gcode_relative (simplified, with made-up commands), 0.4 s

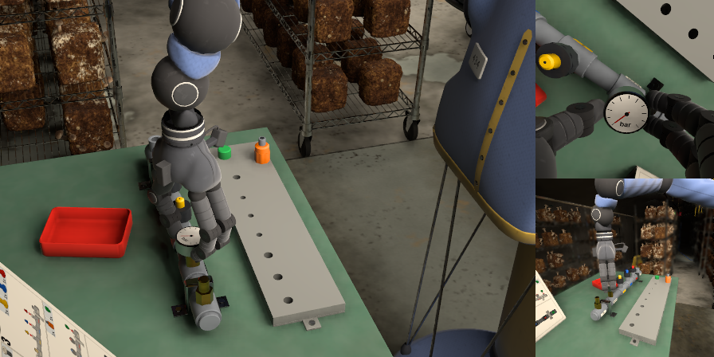R 707 137 89, 0 1 -100, -57 82 1, 40, tips 0 -32 176, 15 32 178, -15 31 178. Camera 832 1075 862, -21 -79 -58, -97 25 1

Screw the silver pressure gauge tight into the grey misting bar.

G91 G1 X-0.7 Y-0.9 Z0.1 A0.0 B0.2 C-42.8 S25.9
M100 (middle) 0.0 -1.4 -0.6
